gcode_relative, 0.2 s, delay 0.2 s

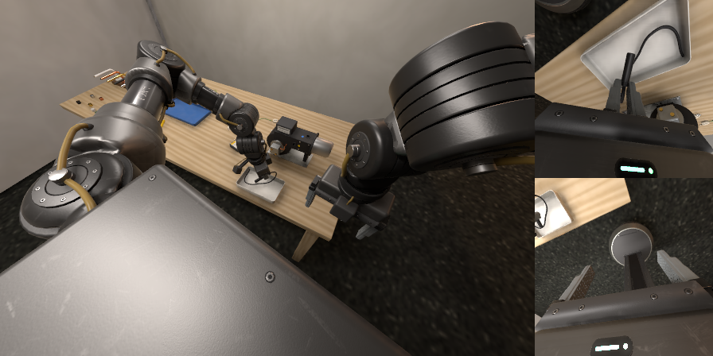R 316 18 345, 0 0 -100, 0 -100 0, 110. L 454 314 102, 21 -11 -97, 56 83 2, 11. Camera 108 44 709, 46 34 -82, 60 -80 0

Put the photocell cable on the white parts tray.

T2 G91 G1 X-5.7 Y-4.8 Z-16.2 A-1.1 B2.9 C-14.4 S0.4
